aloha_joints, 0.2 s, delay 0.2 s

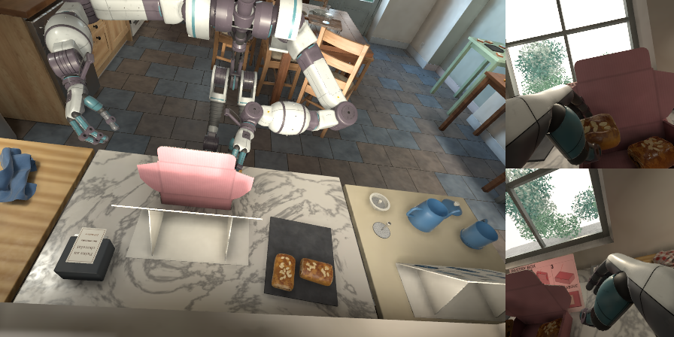R joints 20 82 1 112 95 -32 45, 675 -414 272, 18 72 -68, 97 -25 0, 40, tips 21 27 153, 30 88 155, 6 88 154. L joints 73 42 -77 127 -12 -72 102, 675 1 154, 53 -34 -78, -85 -17 -50, 56, tips 21 -20 153, 29 -96 155, 6 -96 154. Torso joints 464. Base. Camera 1331 -30 917, -65 13 -75, 0 99 17
[1.273, 0.734, -1.339, 2.218, -0.217, -1.263, 1.779, 0.47, 0.021, -0.020, 0.153, 0.029, -0.096, 0.155, 0.006, -0.096, 0.154, 0.342, 1.439, 0.011, 1.949, 1.663, -0.567, 0.779, 0.34, 0.021, 0.027, 0.153, 0.030, 0.088, 0.155, 0.006, 0.088, 0.154, 0.464, 0.000, 0.000, 0.000]

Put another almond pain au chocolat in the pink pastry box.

[1.292, 0.701, -1.376, 2.149, -0.247, -1.112, 1.743, 0.45, 0.021, -0.021, 0.153, 0.029, -0.095, 0.155, 0.006, -0.095, 0.154, 0.339, 1.438, 0.013, 1.949, 1.663, -0.565, 0.778, 0.34, 0.022, 0.027, 0.153, 0.030, 0.088, 0.155, 0.005, 0.089, 0.154, 0.465, 0.000, 0.000, 0.000]
